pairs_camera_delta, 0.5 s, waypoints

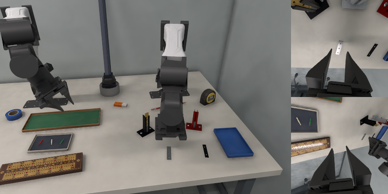R -251 25 671, 46 77 45, 80 -57 16, 35. L 78 126 716, 2 86 51, 100 0 -4, 40. Camera 548, -1 -85 -52

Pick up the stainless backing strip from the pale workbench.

R: position x=+72 y=-31 z=+5 rotation rx=-2.6 ry=-2.0 rz=-14.0 | L: position x=+3 y=+30 z=+11 rotation rx=+1.0 ry=+2.2 rz=+2.0 grip=-1
